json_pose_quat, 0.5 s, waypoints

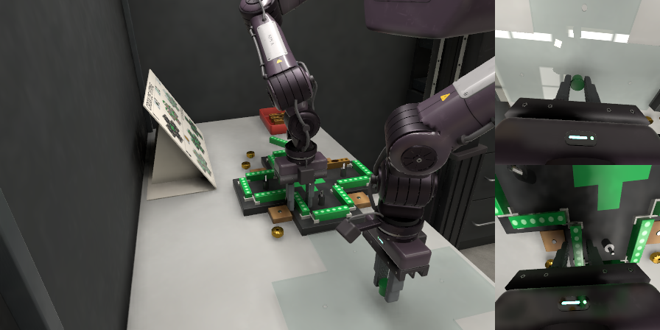R 382 22 36, 0 0 -100, -98 20 0, 34. L 384 311 38, 0 0 -100, -20 -98 0, 25. Base. Camera 747 624 511, -32 -82 -46, -92 39 -6
{"right": {"position": [0.382, 0.022, 0.036], "rotation": [0.001, -0.634, 0.773, -0.002], "gripper": 0.034}, "left": {"position": [0.384, 0.311, 0.038], "rotation": [0.001, -0.995, 0.099, -0.001], "gripper": 0.025}, "base": [0.000, 0.000, 0.000]}

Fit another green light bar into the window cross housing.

{"right": {"position": [0.382, 0.023, 0.049]}, "left": {"position": [0.384, 0.311, 0.040], "gripper": 0.000}, "base": [0.000, 0.000, 0.001]}
